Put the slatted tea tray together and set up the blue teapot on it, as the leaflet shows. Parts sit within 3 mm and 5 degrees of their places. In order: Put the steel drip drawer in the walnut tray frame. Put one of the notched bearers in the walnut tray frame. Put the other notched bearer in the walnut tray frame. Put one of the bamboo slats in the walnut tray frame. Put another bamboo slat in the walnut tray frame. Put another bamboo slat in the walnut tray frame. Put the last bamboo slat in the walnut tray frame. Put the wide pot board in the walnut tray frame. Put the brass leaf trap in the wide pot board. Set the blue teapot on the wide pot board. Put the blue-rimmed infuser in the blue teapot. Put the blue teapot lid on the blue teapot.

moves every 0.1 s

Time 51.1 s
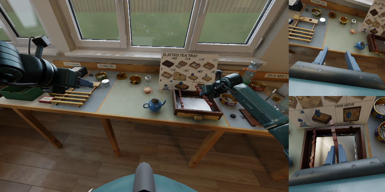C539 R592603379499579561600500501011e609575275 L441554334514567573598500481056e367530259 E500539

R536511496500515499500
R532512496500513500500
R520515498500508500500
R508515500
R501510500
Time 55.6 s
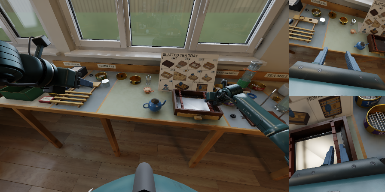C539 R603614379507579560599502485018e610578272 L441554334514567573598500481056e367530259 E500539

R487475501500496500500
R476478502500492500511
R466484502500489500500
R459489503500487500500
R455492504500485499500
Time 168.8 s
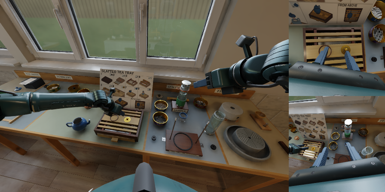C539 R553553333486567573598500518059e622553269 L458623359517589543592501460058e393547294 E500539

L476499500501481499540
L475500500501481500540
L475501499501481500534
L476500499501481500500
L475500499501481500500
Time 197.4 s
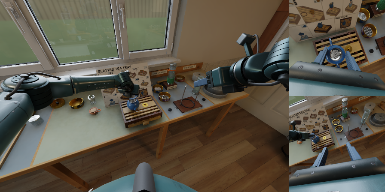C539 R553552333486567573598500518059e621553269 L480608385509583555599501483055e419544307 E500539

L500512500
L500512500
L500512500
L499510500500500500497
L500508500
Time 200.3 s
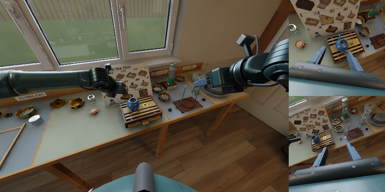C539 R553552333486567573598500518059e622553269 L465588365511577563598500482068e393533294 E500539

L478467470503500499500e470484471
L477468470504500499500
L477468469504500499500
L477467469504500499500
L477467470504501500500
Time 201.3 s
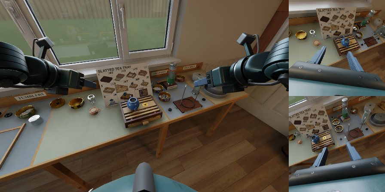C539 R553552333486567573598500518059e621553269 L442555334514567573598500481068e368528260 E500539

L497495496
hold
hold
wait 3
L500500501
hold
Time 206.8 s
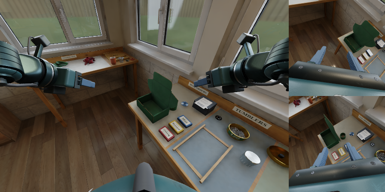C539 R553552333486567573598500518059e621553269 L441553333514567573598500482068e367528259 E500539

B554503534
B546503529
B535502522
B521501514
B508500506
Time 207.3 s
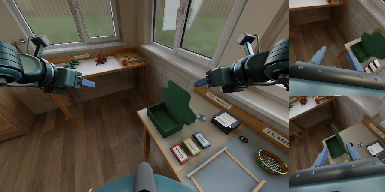C539 R554552333486567573598500518059e621553270 L441554333514567573598499482068e368528258 E500539

hold
hold
hold
hold
hold
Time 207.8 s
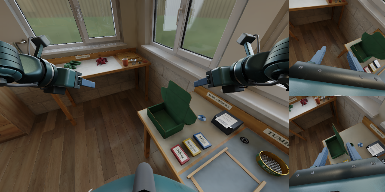C539 R553552333486567573598500518059e621553269 L441553333514567573598500482068e368528258 E500539

hold
R507509505499503500479
R514519512497507501500
R521528517495510502500
R525534520494512502500
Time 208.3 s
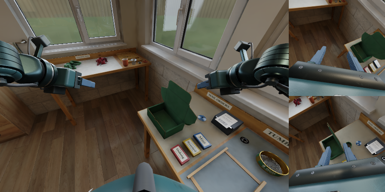C539 R559559337492570571600502509038e622555267 L441553333514567573598500482068e367528258 E500539

R527537522494513501500
R528538523494513501500
R528538522494514501500
R528538522494514501500
R527537522494514501500
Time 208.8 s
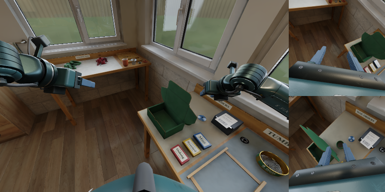C539 R574580350507578562598504483038e621561266 L441553333514567573598500482068e367528258 E500539

R527537522494513502500
R527537522494513502500
R527537521494514501500
R526537521494514501500
R526537521494513501500
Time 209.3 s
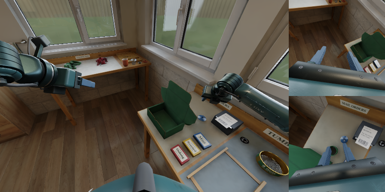C539 R590601362519585549591504458038e616567271 L441553333514567573598500482068e367528258 E500539

R525536520495512501500
R523535519496511501500
R520535517496510501500
R517535515496509501500
R513535512497507501500
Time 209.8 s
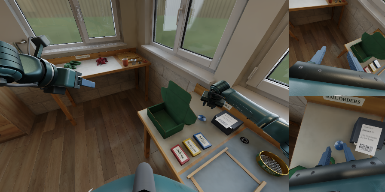C539 R602621371526590536580501440038e607573279 L441553333514567573598500482068e367528258 E500539

R510534509498505500500
R506530505499503500500
R502524503
R500513501
hold
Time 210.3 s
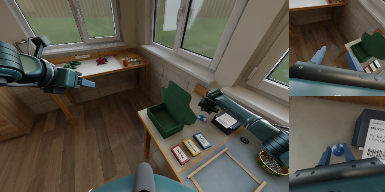C539 R605636374527591532577500436038e601577282 L441553333514567573598500482068e367528258 E500539

hold
R500500500
hold
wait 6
R497507497
R494515495
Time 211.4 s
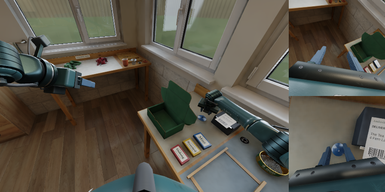C539 R604637373527591532577500436038e601577282 L441553333514567573598500482068e367528258 E500539

R495518496500501499500
R498517499
R500516500
R501514500
R500509500
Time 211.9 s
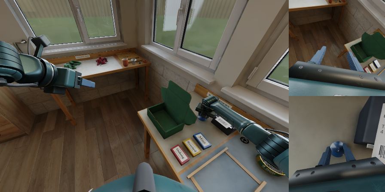C539 R603646372528591532576499435038e598581282 L441553333514567573598500482068e367528258 E500539

hold
hold
R500500500500500500495
hold
R500500500500500500495
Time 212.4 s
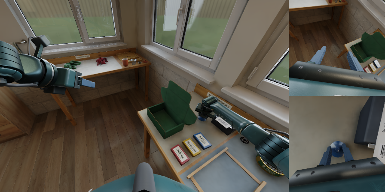C539 R603647372528591532576499435029e598581282 L441553333514567573598500482068e367528258 E500539

hold
R500499500500500500495
hold
R500500500501500500495
hold
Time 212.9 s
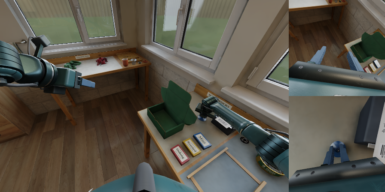C539 R603647372528590532576500435018e598581282 L441553333514567573598500482068e367528258 E500539

R500500500500500501495
hold
R500500500500500500495
hold
R500500500500500500495
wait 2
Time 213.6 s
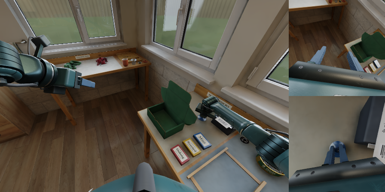C539 R603647372527591533576500435015e598581282 L441553333514567573598500482068e367528258 E500539

R500488500
R500476500
R501469500
R501468499
R502466499
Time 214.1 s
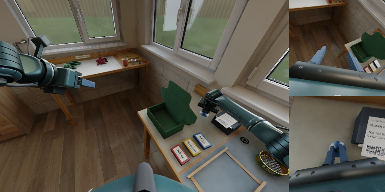C539 R603633372527590533576500435015e602577281 L441553333514567573598500482068e367528258 E500539

R504463499
R505460498
R505457498
R507455498499499500500
R508454498
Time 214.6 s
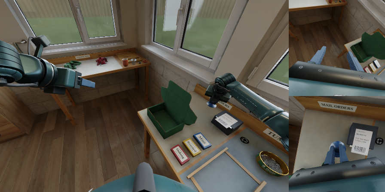C539 R607609371527591533577500436015e608569281 L441553333514567573598500482068e367528258 E500539

R508458497
R506467497
R504481499
R501494500
hold
hold
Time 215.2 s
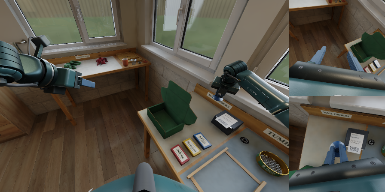C539 R609597370527591532577500436015e610563281 L441553333514567573598500482068e367528258 E500539

hold
B499500499
B493500493
B482500482
B469500468
B457500456
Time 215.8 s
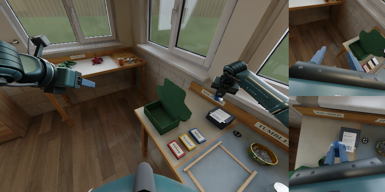C539 R609598370527591532577500436015e611563276 L441554333514567573598499482068e368528258 E500539

B447500447
B441501440
B438502436
B438502436
B440502438
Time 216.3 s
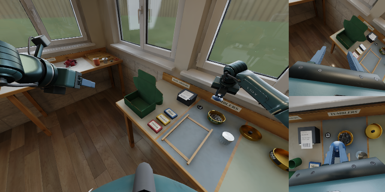C539 R609597370527591533577500436015e610564281 L441553333514567573598500482068e367528259 E500539

R499500501500500499500 B444502442
B452501450
R499500501 B462500460
B473500472
B486500485
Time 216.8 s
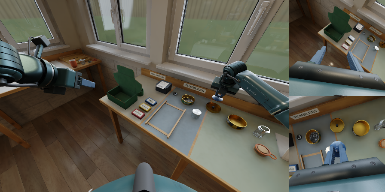C539 R609597370527590533577500436015e610564281 L441553334514567573598500482068e367528259 E500539

B495499493
B495494490
B489488479
B481481467
B475476457
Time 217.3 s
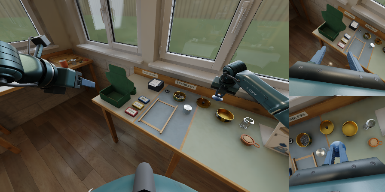C539 R609597370528590532577499436015e610563281 L441554333514567573598499481068e368528258 E500539

B470472449
B467470443
B465469439
B465468438
B466469440
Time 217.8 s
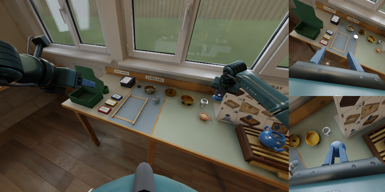C539 R609598370527591533577500436015e614564276 L441553333514567573598500482068e370528260 E500539

B468470443
B471473448
B475477457
B481482466
B487488477
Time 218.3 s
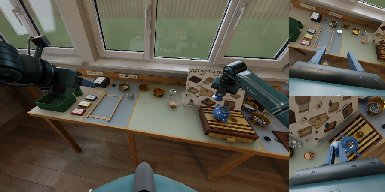C539 R609597370527591533577500436015e610564281 L441553334514567573598500482068e367528259 E500539

B494494488
hold
hold
hold
hold
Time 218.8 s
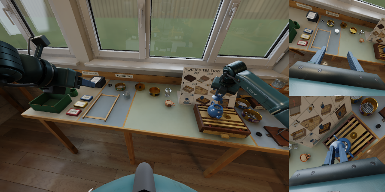C539 R609597370527590532577500436015e610564281 L441553333514567573598500482068e368528258 E500539

R502502499
R509510497500499500500
R516519494500498501500
R515523494
R508522497500499500500
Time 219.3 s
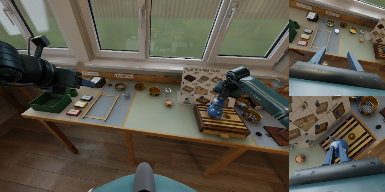C539 R613603368526591533578500437015e613565277 L441553333514567573598500482068e368528258 E500539

R502513499
R500504500
hold
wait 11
R500500501
hold
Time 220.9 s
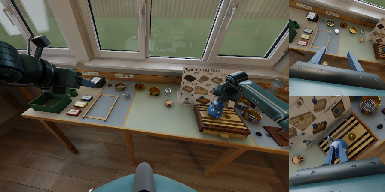C539 R614608368526591533578500438015e612566277 L441553333514567573598500482068e367528258 E500539

hold
hold
R499500498501500501500
R498501497
R499504498
R499507499
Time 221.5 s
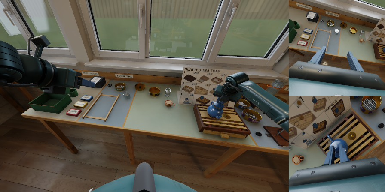C539 R614608368526591534578501438015e613567276 L441553333514567573598500482068e367528259 E500539

R499508500
R499508500
R500507500
R501506500
R500504500
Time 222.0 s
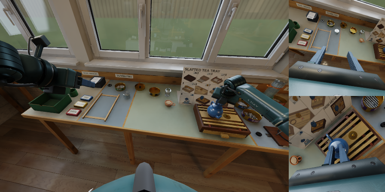C539 R614613368525591534578501438015e613568275 L441553333514567573598500482068e367528258 E500539

hold
R500501500
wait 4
R501501500
R502501500
hold
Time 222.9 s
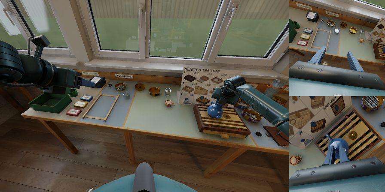C539 R614613368525591534578501438015e613568275 L441553333514567573598500482068e368528259 E500539

hold
hold
R501501500500500500511
hold
hold
hold
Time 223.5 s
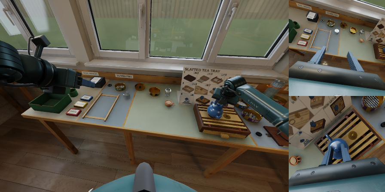C539 R614613367525591534578501438026e613568275 L441553333514567573598500482068e367528258 E500539

R500498500
R500488500
R500476499
R497471491
R492471482
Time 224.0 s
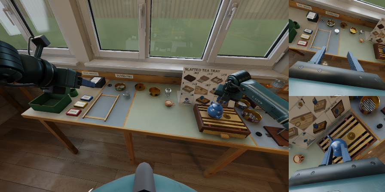C539 R614605366525591534578501438026e615565274 L441553333514567573598500482068e368528258 E500539

R489471474
R486473468
R485474464
R485475463
R487480469
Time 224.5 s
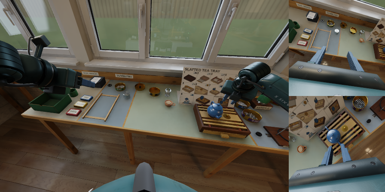C539 R606589349526590535579501438026e622560264 L441553333514567573598500482068e367528258 E500539

R490486477
R494493488
R498498496
hold
hold
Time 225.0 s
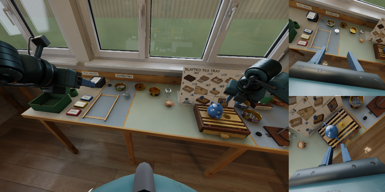C539 R603585342526590534578501438026e624558261 L441553333514567573598500482068e367528258 E500539

hold
hold
hold
hold
hold
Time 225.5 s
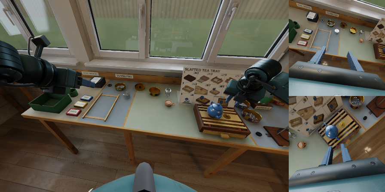C539 R603585342526591534578501438026e624558261 L441553333514567573598500482068e367528258 E500539

done
